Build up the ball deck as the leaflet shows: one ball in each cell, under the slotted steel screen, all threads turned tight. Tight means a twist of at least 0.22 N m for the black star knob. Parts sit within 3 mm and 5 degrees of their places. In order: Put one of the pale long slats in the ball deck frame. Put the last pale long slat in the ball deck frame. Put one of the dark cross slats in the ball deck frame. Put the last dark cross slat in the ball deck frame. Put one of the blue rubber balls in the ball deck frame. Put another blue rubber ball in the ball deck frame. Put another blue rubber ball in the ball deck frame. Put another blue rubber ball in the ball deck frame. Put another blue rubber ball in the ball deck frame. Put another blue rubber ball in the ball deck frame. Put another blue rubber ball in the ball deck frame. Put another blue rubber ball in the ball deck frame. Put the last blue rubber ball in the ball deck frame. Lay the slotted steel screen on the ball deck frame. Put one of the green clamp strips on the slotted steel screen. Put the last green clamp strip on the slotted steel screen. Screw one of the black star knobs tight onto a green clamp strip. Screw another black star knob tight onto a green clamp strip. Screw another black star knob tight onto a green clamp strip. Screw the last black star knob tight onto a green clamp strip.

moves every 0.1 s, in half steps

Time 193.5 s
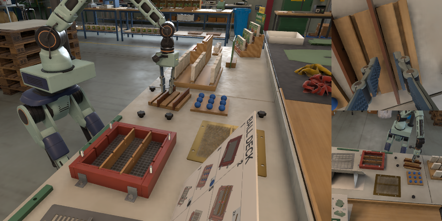C528 R500610517500600500410500543028e432484524

R499540498
R500522500
R500506500
R500500500502500499500
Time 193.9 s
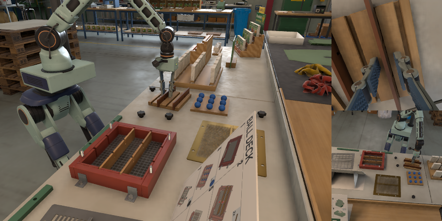C528 R499614517500600500410500543028e434486524

R502500499502500499472
R502498499500500500500
R501498502
hold
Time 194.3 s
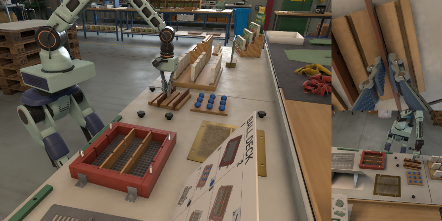C528 R500614517500600500410500543006e434486523

hold
hold
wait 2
R500478500
R500450500
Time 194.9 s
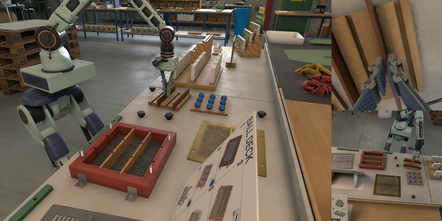C528 R500613517500600500410500543005e434485523

R499428498
R498420491500496500500
R490432456500480500500
R478458420500464503500
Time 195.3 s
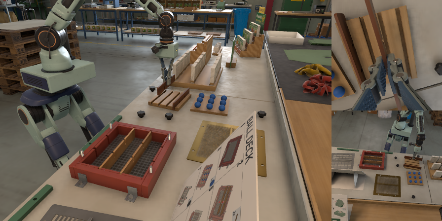C528 R499597513501600500407501537005e426478521

R471482394501452502500
R469496385501448502500
R467500379500444500500
R467502379500444500500
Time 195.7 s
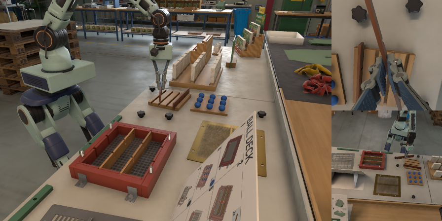C528 R492595489500600501400500500005e422476508

R467502379498444501500
R467502379498446501500
R468502381500446500500e482510429
R469502378500444500500e481512427
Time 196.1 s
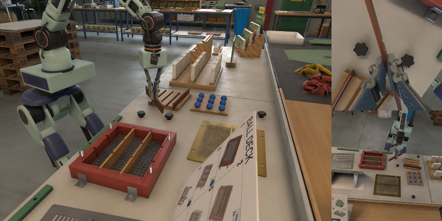C528 R484595463500600500409500459005e419477494

R469500378499444498500
R468502381500444500500
R467502379500444500500
R467502379499446498500
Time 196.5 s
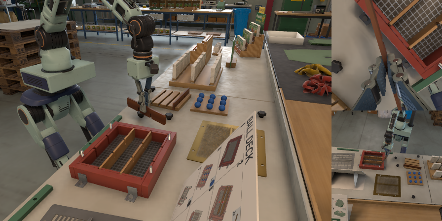C528 R477595436500600501433500426005e415481479

R468502383499448498500
R473502395499452498500
R480506420497462500500
R485508447498474501500
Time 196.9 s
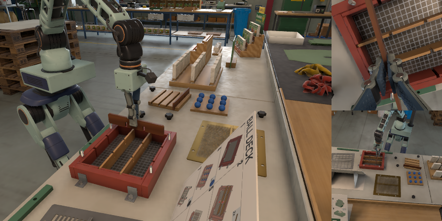C528 R471596414500600501462501407005e412488466

R492506475
hold
R500500500499500498500
R501500502
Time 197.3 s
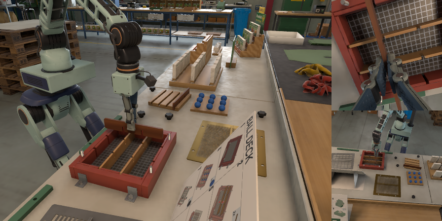C528 R470597411500600500468500405005e412490464

hold
hold
hold
R498516501
R497534500500498500500
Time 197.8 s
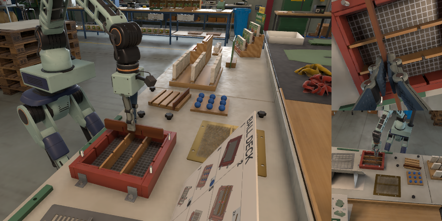C528 R470598411500600500468500405005e412490464

R497538500
R498530501
R500526500
R500528500
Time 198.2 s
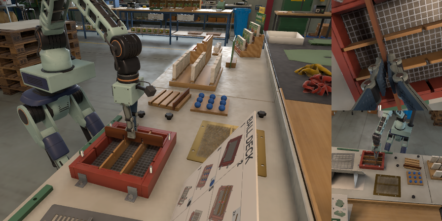C528 R469605411500600500468500405005e413493462

R500534503
R501536502
R501534502
R501528502
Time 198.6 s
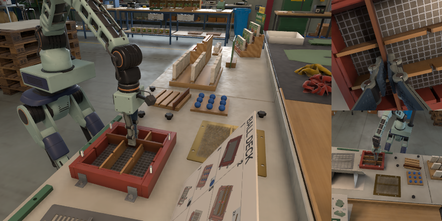C528 R469613411500600500468500405005e415496461

R498516501
hold
R500502500
hold
R501502502500500500516
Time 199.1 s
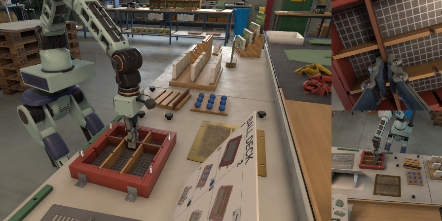C528 R469615411500600500468500405005e415497460

hold
hold
hold
hold
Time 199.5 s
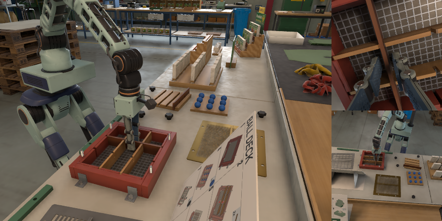C528 R469615411500600500468500405022e415497460

hold
R499476498
R500452500
R505430509500496500500
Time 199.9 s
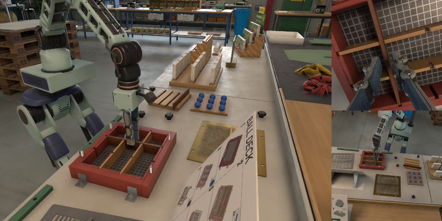C528 R469608411500600500468500405022e414494462

R514426523500488500500
R528438555501474502500
R539462585501460502500
R550480601500452500500
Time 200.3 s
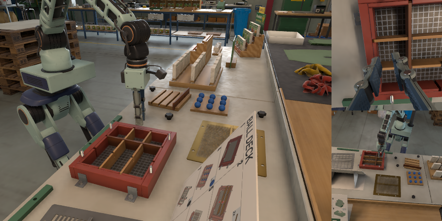C528 R476597425500600500490500400022e413487469

R551490606500450500503
R554494611500448500500
R552494610501448502500
R553494607501450502500
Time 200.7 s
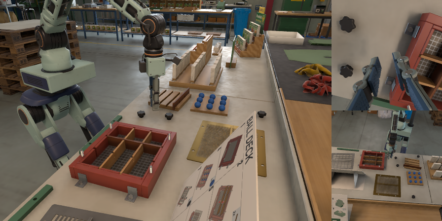C528 R488595449499600500529500404025e416484477

R553494607502450499500
R552494610502448499500
R552492610502448499500
R555494610500450500503
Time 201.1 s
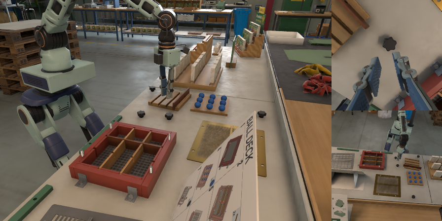C528 R500594472500600500564500423025e422484484

R553494607500450500500
R550496601502452499500
R546494597502454499500
R537496576500464500500
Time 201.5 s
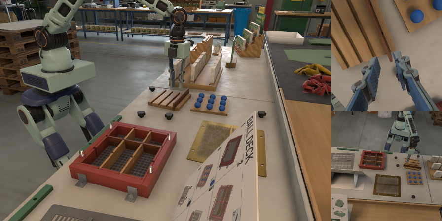C528 R511592494500600500586500450028e430488490

R525498552500476500500
R512500527502488499500
hold
R500498500
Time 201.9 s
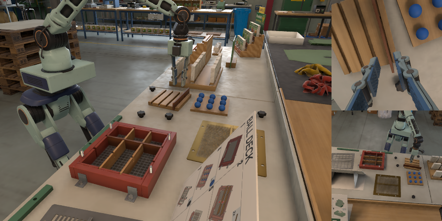C528 R513592499500600500590500457028e432489493

hold
R503502503
R507516515
R514534530
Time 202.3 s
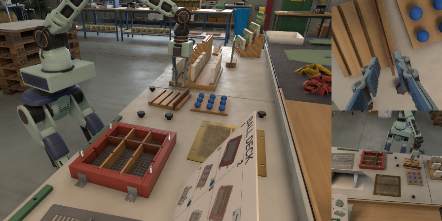C528 R514594501500600500590500457028e433490493

R518552540e530532508
R516562538
R510562525
R505554512
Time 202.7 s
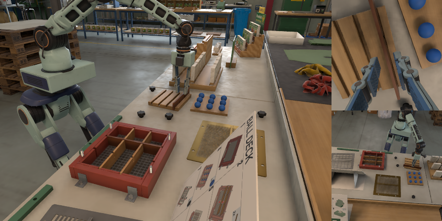C528 R517607508499600500590500457028e440498495

R501546504
R501540502
R500524500
hold
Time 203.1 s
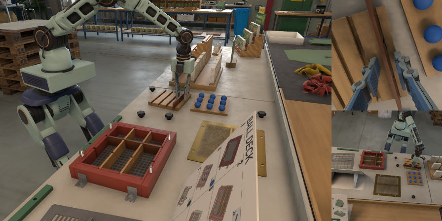C528 R517614508500600500590500457028e442501495

hold
R500500500500500500472
hold
hold
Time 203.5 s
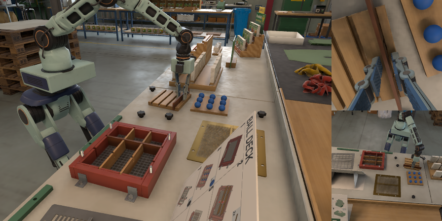C528 R517614508500600500590500457014e442501495

hold
hold
hold
hold
hold
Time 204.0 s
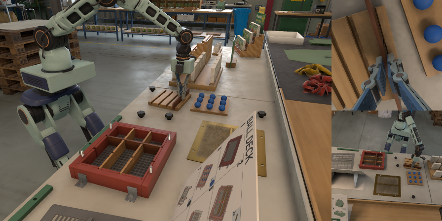C528 R517614508500600500590500457005e442501495

R500476500
R499448498
R499424498
R495418491500504500500
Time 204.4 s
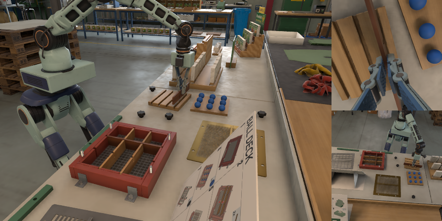C528 R517604508500600500590500457005e439496495

R483434457500516500500
R465460420501528502500
R453484396501536502500
R449496386501540502500
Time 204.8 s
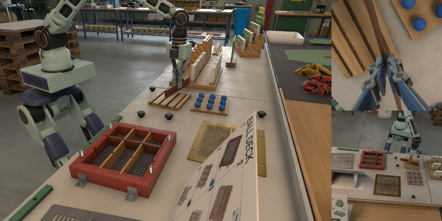C528 R510595493500600500581500441005e431488491

R447500380498542501500
R447502383498542501500
R448502384498542501500
R448500384500542500500
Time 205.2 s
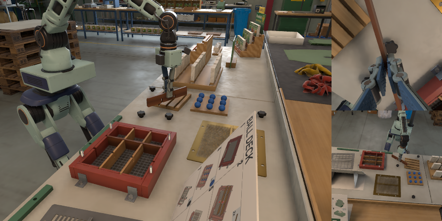C528 R498595468500600500558500418005e422485483

R448500384500542500500
R447502383498542501500
R448502384498540501500
R449502386498540501500
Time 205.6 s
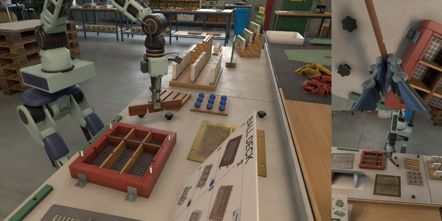C528 R487595442500600500529500404005e416485475

R447502386500542500500
R447502383500542500500
R447502383500542500500
R449502386497540500500
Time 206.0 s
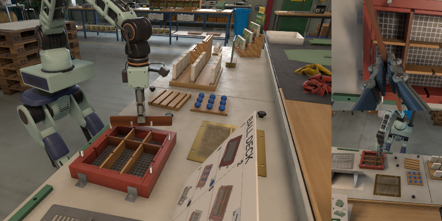C528 R475595417500600501498501400005e413489466

R450502390497540500500
R454502398498536501500e486538455
R465506420500528500500e488536461
R475510448499518498500
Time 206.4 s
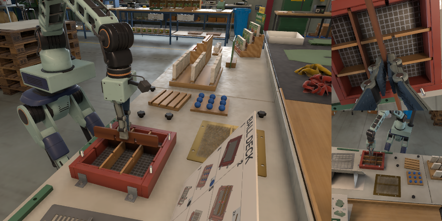C528 R465596396500600501472501404005e410497457

R488506476497510500500
hold
hold
hold
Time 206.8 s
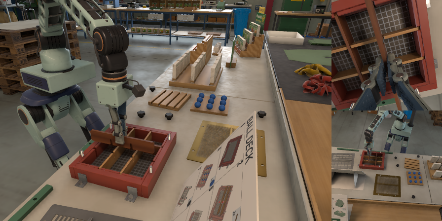C528 R464597393500600500467500405005e410498456

R500518500
R501536502502498499500
R500540503
R500530500
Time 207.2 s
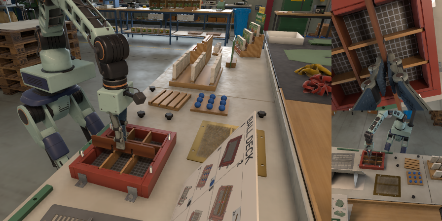C528 R464603393500600500468500405005e410500454

R500526500
R500528500
R498532501
R501536502
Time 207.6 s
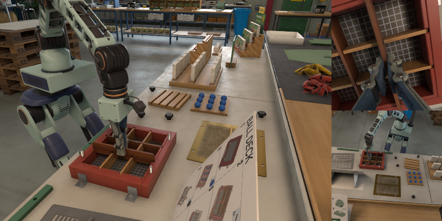C528 R463609393500600500468500405005e411503453

R501536502
R500530500
R500514500
hold
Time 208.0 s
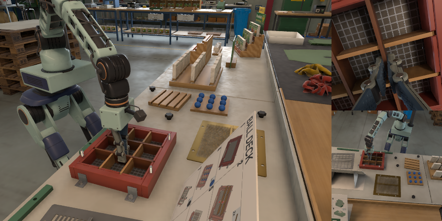C528 R464615393500600500468500405005e412505452

R498504501
hold
R498504501500500500516
hold
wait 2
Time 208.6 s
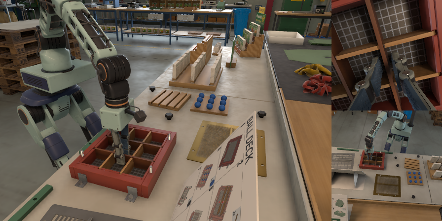C528 R463615393500600500468500405022e412505452

hold
hold
R502476499
R503452500
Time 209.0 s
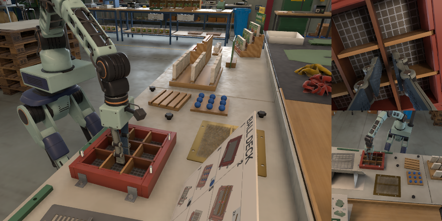C528 R464612393500600500468500405022e412505452

R504428505
R509424514500500500503
R533442543
R557470578501500502504
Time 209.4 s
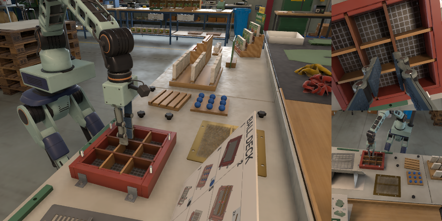C528 R468598400501600500468500405026e411497457

R571490597
R572498599
R572500599
R570502600500500500504
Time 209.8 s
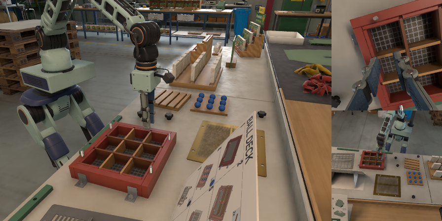C528 R484598421500600500468500405029e419493467

R570502600
R573500600500500500503
R572500599
R571502597
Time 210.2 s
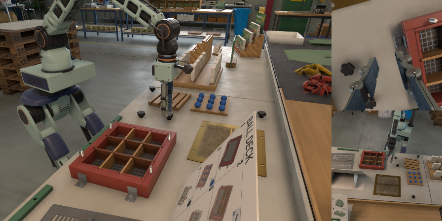C528 R500598443500600499468499405034e427493477

R573502600
R573502600503500500505
R573500600
R570502600
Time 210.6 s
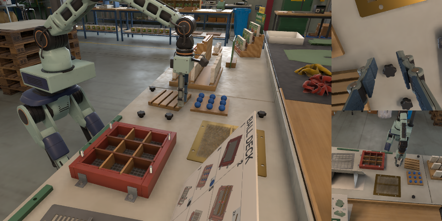C528 R516598465499600500468500405039e437498487

R572500599
R572502599499500498504
R568506594
R559514584
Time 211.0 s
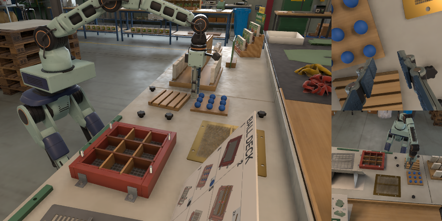C528 R532599486499600499468499405043e447508498

R539528553502500499500
R519538526
R508526506
R503508500
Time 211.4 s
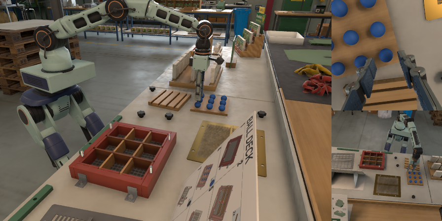C528 R536605491500600500468500405043e451516502

hold
hold
R497512503
R497524505
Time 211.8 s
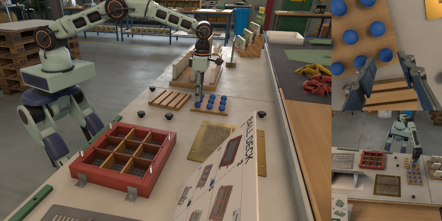C528 R535606491500600500468500405043e451515501

R497530505
R498532504
R498532501
R500528500
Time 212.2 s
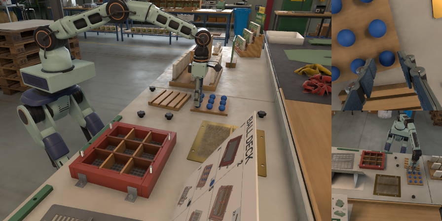C528 R535613492500600500468500405043e452517502

R500516500
hold
hold
R500500500500500500481
hold
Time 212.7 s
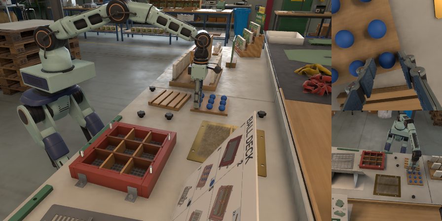C528 R535614492500600500468500405043e452518502

hold
hold
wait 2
R500500500500500500494
hold
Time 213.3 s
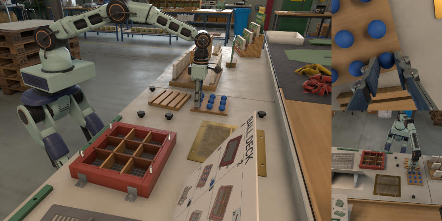C528 R535614492500600500468500405028e452518502

hold
R500478500
R499454498
R496430493
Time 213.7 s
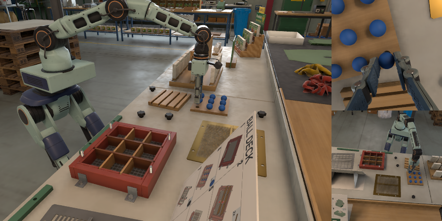C528 R535608492500600500468500405028e451516502

R490424482
R476434455
R457454429
R446476407e461456447
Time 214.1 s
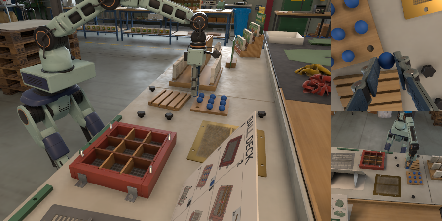C528 R528595480500600500468500405028e446506498

R441492398
R441502398
R441500401
R440500399
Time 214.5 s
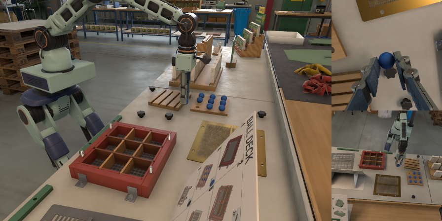C528 R515595458500600500468500405028e437499486

R440500399
R440500396
R441500398
R441500398
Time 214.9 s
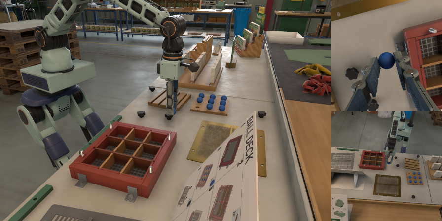C528 R501595436500600500468500405028e429497476

R441500401
R444502404498500501500
R451506416
R466520443
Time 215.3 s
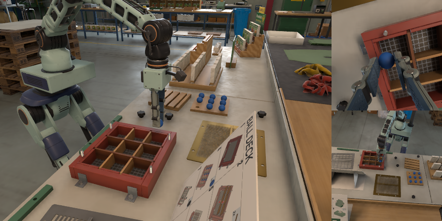C528 R490596416500600500468500405028e424499467

R481530471
R494522489
hold
hold
